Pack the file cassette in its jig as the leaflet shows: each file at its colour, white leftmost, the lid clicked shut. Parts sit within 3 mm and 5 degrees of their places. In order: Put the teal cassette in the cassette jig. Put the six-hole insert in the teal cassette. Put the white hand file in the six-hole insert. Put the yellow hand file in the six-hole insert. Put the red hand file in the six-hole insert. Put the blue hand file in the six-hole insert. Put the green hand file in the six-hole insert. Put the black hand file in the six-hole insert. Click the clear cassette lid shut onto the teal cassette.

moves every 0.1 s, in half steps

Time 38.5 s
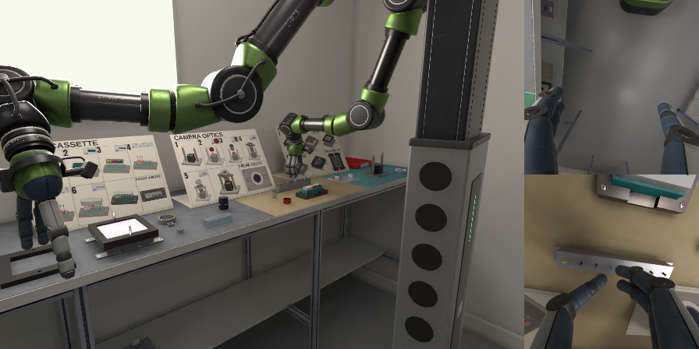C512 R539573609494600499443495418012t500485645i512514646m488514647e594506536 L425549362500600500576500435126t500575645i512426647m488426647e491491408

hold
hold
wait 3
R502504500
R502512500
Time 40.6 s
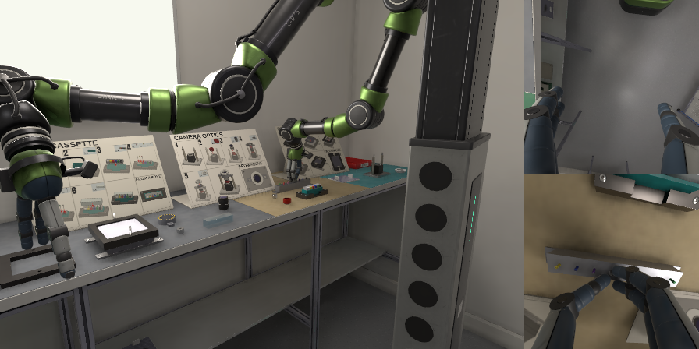C512 R538578609493600499443496418000t500490645i512508647m488507647e593505536 L425549362500600500576500435126t500575645i512426647m488426647e491491408

Ri500495500
Rt500502500i500499500m500499500
Rt500502499i500498499m500498499
hold
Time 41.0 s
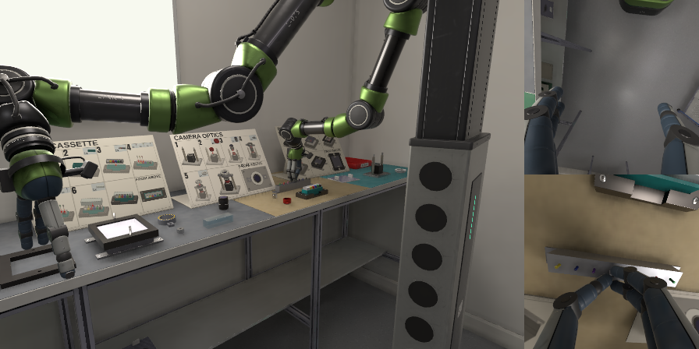C512 R538578609493600499443496418000t500492645i512507647m488504646e593505536 L425549362500600500576500435126t500575645i512426647m488426647e491491408

Rt500503499i500496499m500497499
hold
R504502499
hold
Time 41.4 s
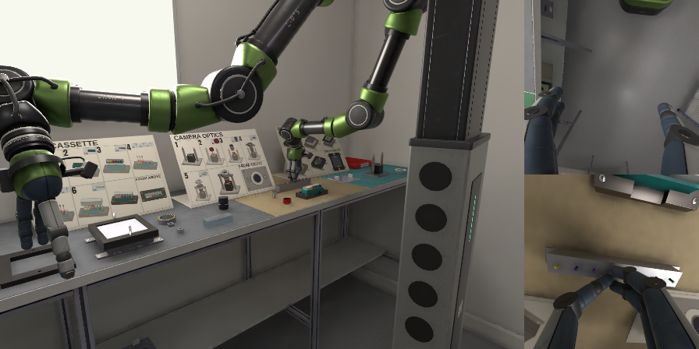C512 R538578609493600499443495418000t500493645i512506647m488503646e593505536 L425549362500600500576500435126t500575645i512426647m488426647e491491408

R504496499
R504488499
R504472499
R504456497
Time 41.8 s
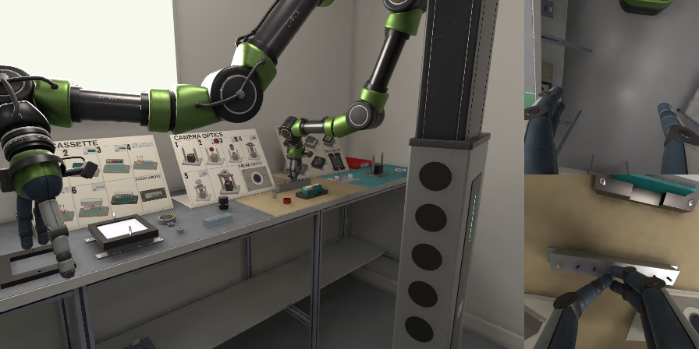C512 R538577609493600499443495418000t500493645i512506647m488503646e594506536 L425549362500600500576500435126t500575645i512426647m488426647e491491408

R506444485500498502500
R509440466500496500500
R518444437500492500500
R524452410500490500500
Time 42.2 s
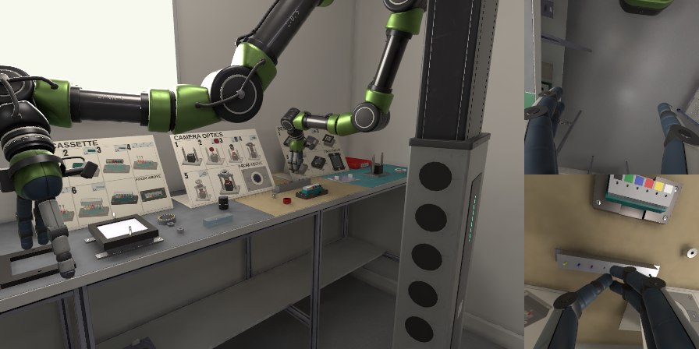C512 R539568605493600499445496417000t500493645i512506647m488503646e597507532 L425549362500600500576500435126t500575645i512426647m488426647e491491408

R529468387500488500500
R533482374498486500500
R533498374498486500500
R531506387498486500500
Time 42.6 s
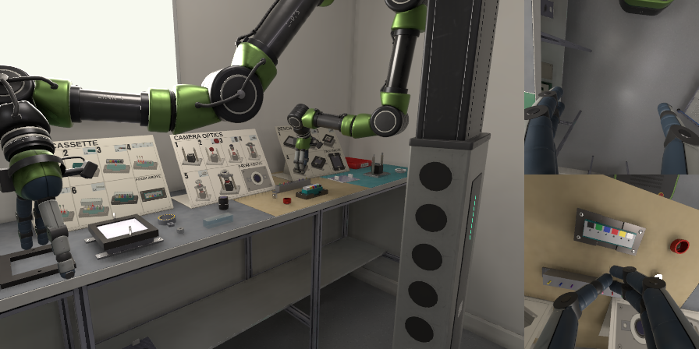C512 R544564584493600499452496412000t500493645i512506647m488503646e609510520 L425549361500600500576500435126t500575645i512426647m488426647e491491408

R524510412498490500500
R518510439498492500500
R511506466
R506504485
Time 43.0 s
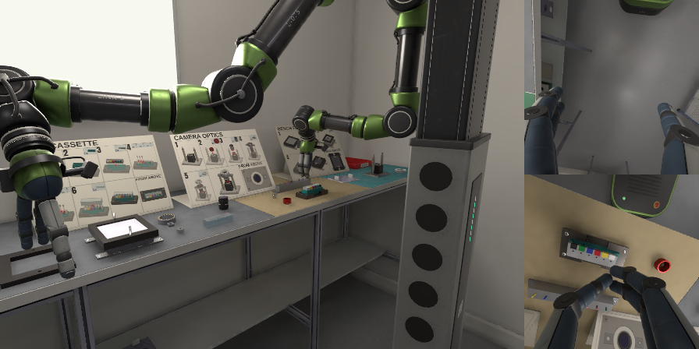C512 R547566574493600498456495410000t500493645i512506647m488503646e617510515 L425549362500600500576500435126t500575645i512426647m488426647e491491408

hold
hold
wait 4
R502504500
R500510500
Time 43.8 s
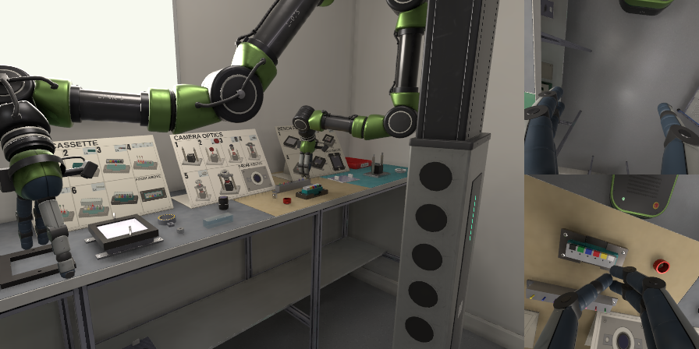C512 R547566573493600498456495410000t500493645i512506647m488503646e617510514 L425549362500600500576500435126t500575645i512426647m488426647e491491408

R500516498
R502516500
R502516500
R504514499
